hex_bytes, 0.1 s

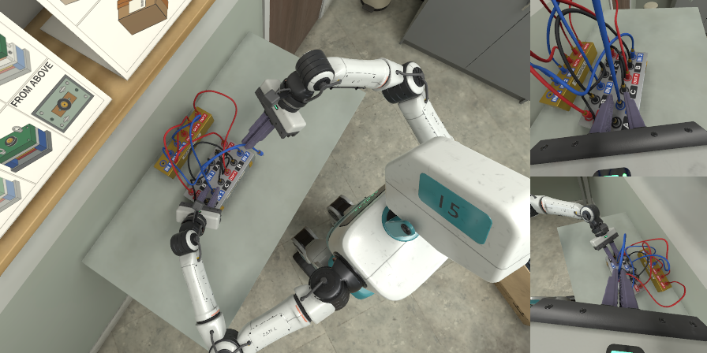R -45 700 253, -54 79 -29, -47 0 88, 5. L -188 974 176, 12 72 69, 98 2 -19, 24. Base. Camera 1085, 0 97 22, 100 0 0

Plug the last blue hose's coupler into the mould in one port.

800800800800800800FFF8058037E0800800800CF0800800800
